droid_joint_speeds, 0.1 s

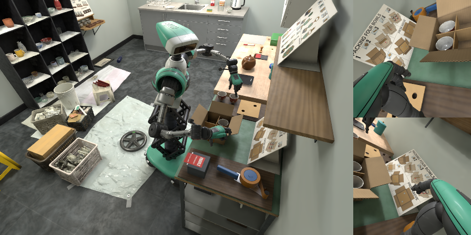R joints -10 46 55 107 98 -89 -47, 420 -473 1089, 29 20 -94, 74 58 35, 96, tips 15 -12 123, 24 105 125, 6 106 125, -10 40 66, -21 39 60. L joints 78 56 -74 115 85 -58 -5, 504 84 1029, 0 -1 -100, -46 89 -1, 65, tips 15 8 124, 15 -101 125, 6 -44 74, -10 -41 66, -22 -39 60. Torso joints 321. Base. Camera 360 -1239 1930, -17 72 -67, 98 20 -4

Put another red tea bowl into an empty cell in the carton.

[0.00, 0.00, 0.00, 0.00, 0.00, 0.00, 0.00, 0.00, 0.000, 0.000, 0.000, 0.000, 0.000, 0.000, 0.000, 0.000, 0.000, 0.000, 0.000, 0.000, 0.000, 0.000, 0.000, -0.15, 0.38, 0.20, -0.22, 0.45, -0.07, -0.74, 0.32, -0.001, 0.010, -0.001, -0.002, -0.015, -0.001, 0.000, 0.000, 0.000, 0.000, 0.000, 0.000, 0.000, 0.000, 0.000, 0.000, 0.000, 0.000, 0.00]
